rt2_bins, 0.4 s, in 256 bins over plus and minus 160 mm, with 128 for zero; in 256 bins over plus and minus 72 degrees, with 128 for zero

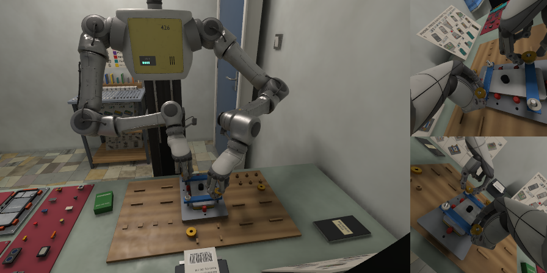R 466 85 79, 0 0 -100, 98 18 0, 26, tips 15 29 134, 26 71 136, 7 71 135, -11 44 69. L 575 189 79, -1 0 -100, -63 78 1, 26, tips 15 -28 134, 26 -70 135, 7 -72 135, -11 -44 70. Base. Camera 1088 64 544, -88 14 -45, 15 99 1

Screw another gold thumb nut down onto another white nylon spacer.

0 128 128 128 128 128 128 192 128 128 128 128 128 128 128 128 128 128 128 128 128 128 128 128 128 159 204 129 123 128 127 129 128 128 128 128 128 128 130 128 128 128
